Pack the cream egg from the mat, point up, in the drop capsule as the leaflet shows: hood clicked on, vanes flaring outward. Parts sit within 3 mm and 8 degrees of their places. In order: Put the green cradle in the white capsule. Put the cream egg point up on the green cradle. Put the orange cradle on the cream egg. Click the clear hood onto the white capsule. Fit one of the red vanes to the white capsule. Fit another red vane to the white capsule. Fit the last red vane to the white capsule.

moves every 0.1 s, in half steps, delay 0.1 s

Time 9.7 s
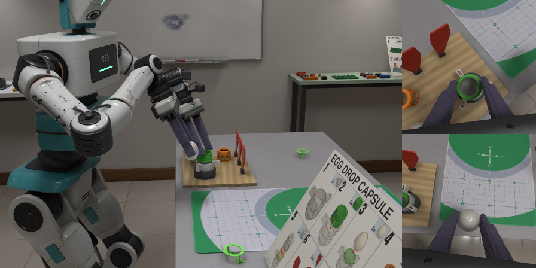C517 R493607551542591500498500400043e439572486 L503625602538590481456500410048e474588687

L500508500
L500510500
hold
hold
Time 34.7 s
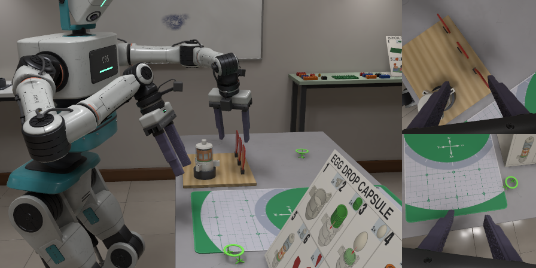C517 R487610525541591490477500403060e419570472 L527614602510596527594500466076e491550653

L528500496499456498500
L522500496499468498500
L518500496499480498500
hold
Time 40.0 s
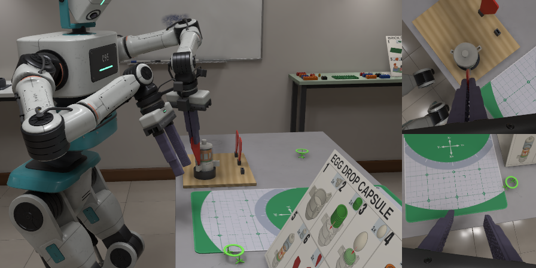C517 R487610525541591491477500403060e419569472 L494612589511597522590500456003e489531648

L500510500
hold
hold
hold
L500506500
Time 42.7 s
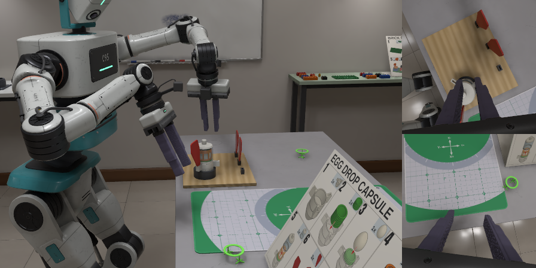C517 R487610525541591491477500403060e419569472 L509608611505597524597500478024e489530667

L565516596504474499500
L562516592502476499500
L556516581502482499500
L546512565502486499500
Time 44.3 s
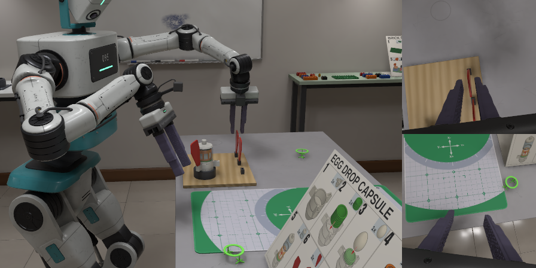C517 R487610525541591491477500403060e419569472 L532620643498596528600500506024e487538681

L500514500
hold
L500500500
hold
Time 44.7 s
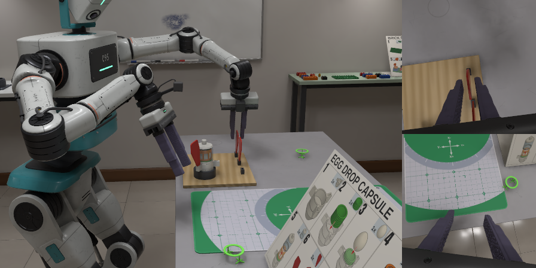C517 R487610525541591491477500403060e419569472 L531625643498596528600500506024e488540681

L500500500500500500476
hold
hold
hold
L500498500
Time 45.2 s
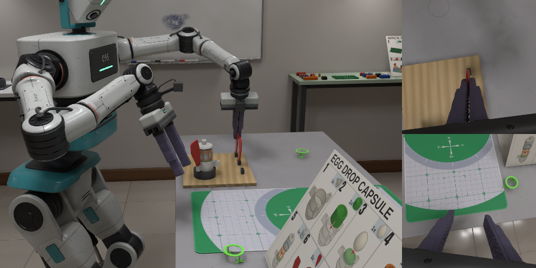C517 R487610525541591491477500403060e419569472 L532625643498596528600500506003e488540681

L500484500
L500468500500504500500
L495460497500518500500
L489460493500534500500
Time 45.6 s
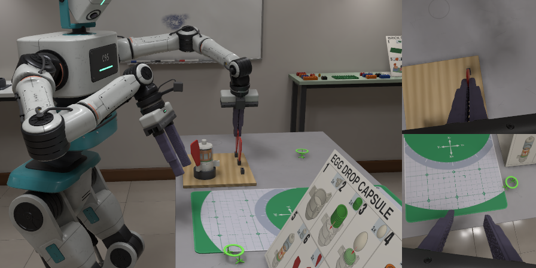C517 R487610525541591491477500403060e419569472 L532622643499596528600500504003e487538682

L478470484500550500500
L466482476498564501500
L461488472498570501500
L462488471498572501500
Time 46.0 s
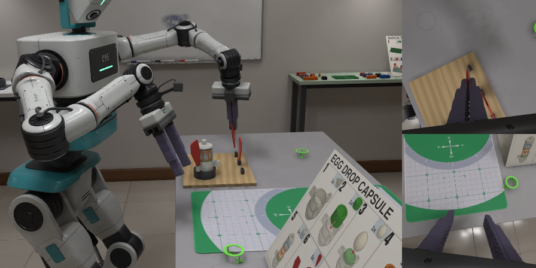C517 R487610525541591491477500403060e419569472 L527615640509596526595500468003e485534686

L462490471500574503500e486484524
L463490473500574503500
L463490473500574503500
L463490473498574501500
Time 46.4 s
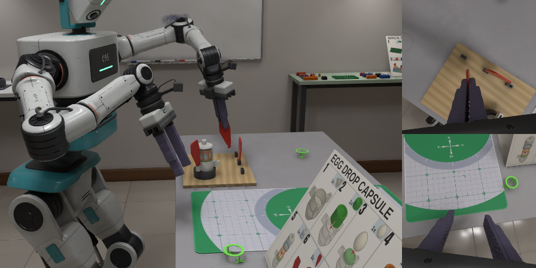C517 R487610525541591491477500403060e419569472 L519613634520596517564500423003e482531692

L465490472498574501500
L463490473500576503500
L462490474500576503500e484498522
L461490472500574503500e484494522
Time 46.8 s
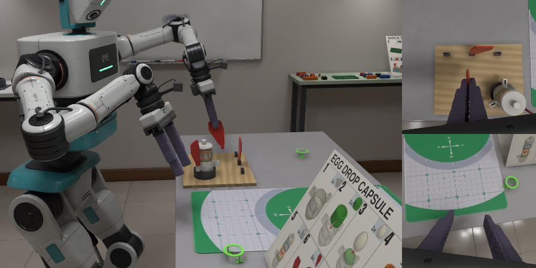C517 R487610525541591491477500403060e419569472 L511610628525597503512500401003e479531698

L459490471500574503500
L457490470500574503500
L454490470501572502500
L455490472501568502500
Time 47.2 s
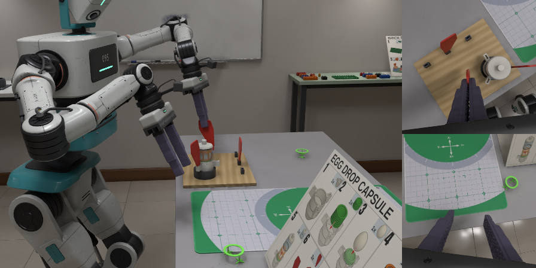C517 R487610525541591491477500403060e419569472 L502608622522597490457500410003e476531702

L462496477498558501500
L471504482498548501500e497500505
L484512490500534500500
L493516495501520502500
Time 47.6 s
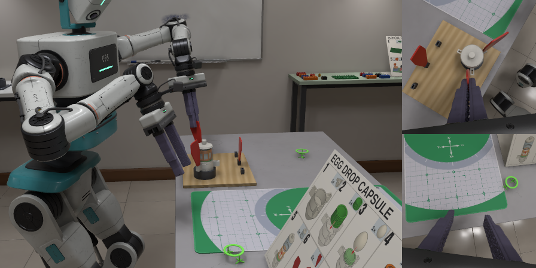C517 R487610525541591491477500403060e419569472 L493607617515597481422500437003e475532703

L497518500
L498514501
L500508500
hold
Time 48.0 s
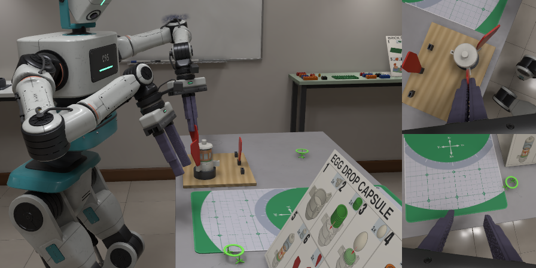C517 R487610525541591491477500403060e419569472 L492611616513597481417500445003e476533703

hold
L500500500
hold
L500502500
L501504502
L501506502
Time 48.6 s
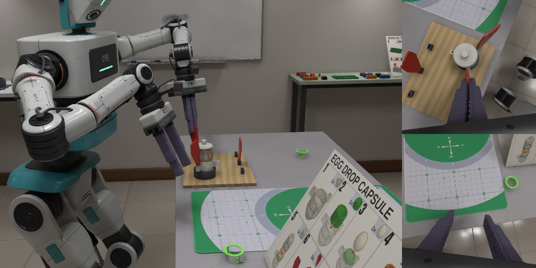C517 R487610525541591491477500403060e419569472 L492611616513597481417500445003e476533703

hold
L500506500
L500508500
L500508500
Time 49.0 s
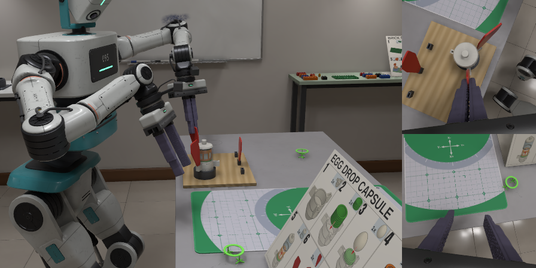C517 R487610525541591491477500403060e419569472 L492613616513597481417500445003e476534703

hold
L500500500
hold
L500500500
L500506500
L500510500
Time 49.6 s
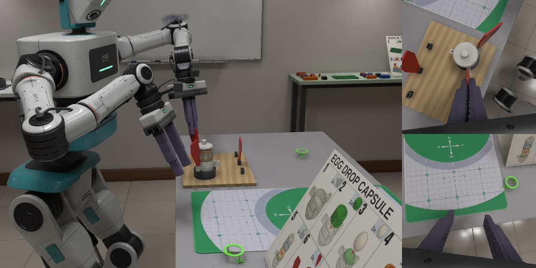C517 R487610525541591491477500403060e419569472 L492613616513597481417500445003e476534703

L500512500
L502510499
L500506500
L500502500
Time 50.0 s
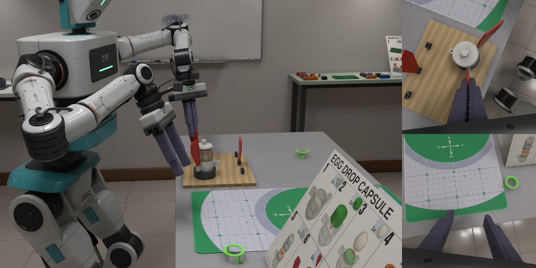C517 R487610525541591491477500403060e419569472 L492615616513597481417500445003e477536702

hold
hold
L500500500500502500521
hold
hold
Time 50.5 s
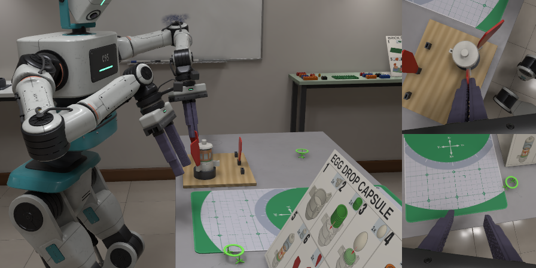C517 R487610525541591491477500403060e419569472 L492616616513597481416500445003e477536703

hold
hold
hold
L500494500
L500480500
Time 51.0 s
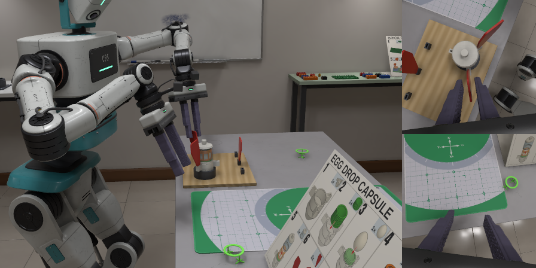C517 R487610525541591491477500403060e419569472 L493616616513597480416500445024e477536703

L503462500499502498500
L511448501498508497500
L532456505495518497500
L561482510492528496500
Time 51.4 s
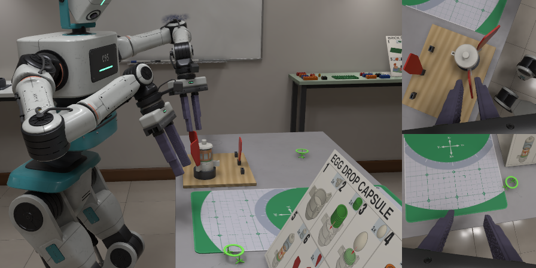C517 R487610525541591491477500403060e419569472 L493608616513597479415500447024e475533704

L584508516490534497500
L592520517488536497500e496524511
L593522518488536494500
L589522519489534496500
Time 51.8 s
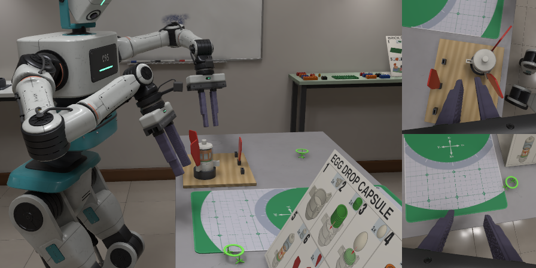C517 R487610525541591491477500403060e419569472 L510608619509595469405499469024e473537708

L579520517490528497500
L568516513492522496500
L554512511495516497500
L537510509498510497500
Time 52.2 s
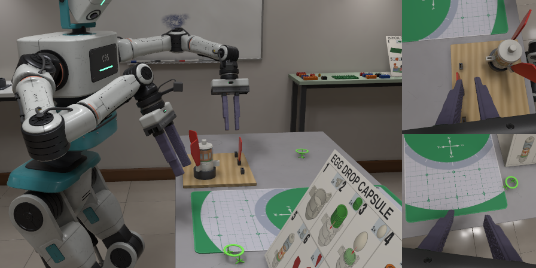C517 R487610525541591491477500403060e419569472 L527612623503592461401499490024e476543705

L522506506
L508502501
hold
L500500500500500500500
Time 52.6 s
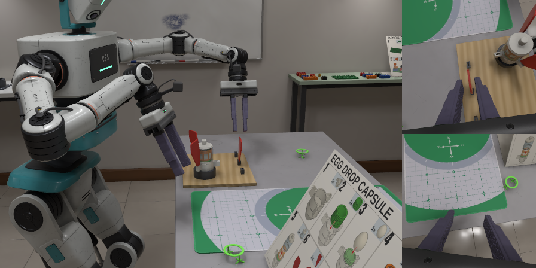C517 R487610525541591491477500403060e419569472 L533614624502591459400500495024e478545703

hold
hold
L500512500
L500526500
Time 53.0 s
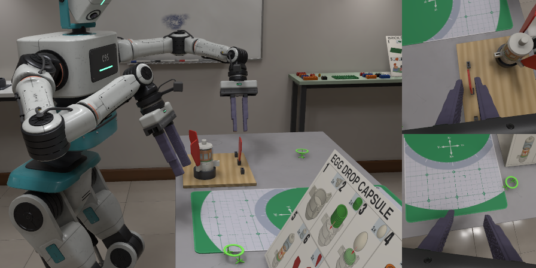C517 R487610525541591491477500403060e419569472 L533614624502591459400500495024e478545703

L500538500
L500544500
L501540502
L500530503
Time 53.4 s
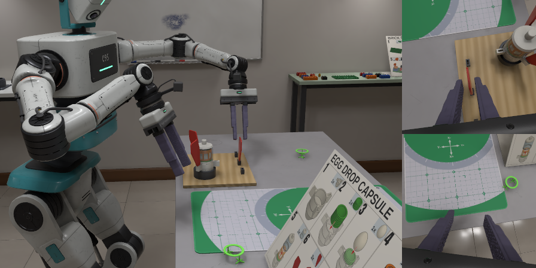C517 R487610525541591491477500403060e419569472 L533622624502591459400500495024e478548703

L500514500
hold
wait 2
L500500500500500500476
hold
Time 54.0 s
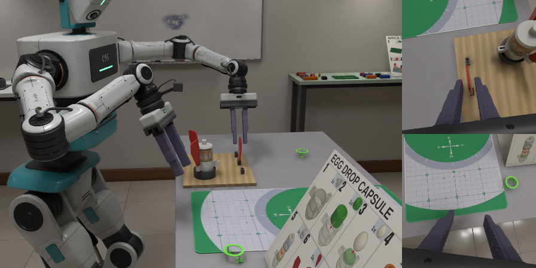C517 R487610525541591491477500403060e419569472 L533625624502591459400500495024e478549702

hold
hold
hold
hold
L500492500
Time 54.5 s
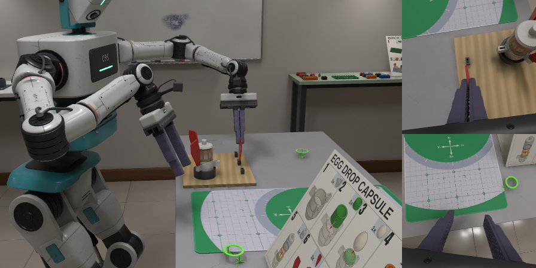C517 R487610525541591491477500403060e419569472 L533625624502591459400500495003e478549702

L500478500
L499466498500494500500
L496458495500480500500e490474513
L490460485499464498500e488466514
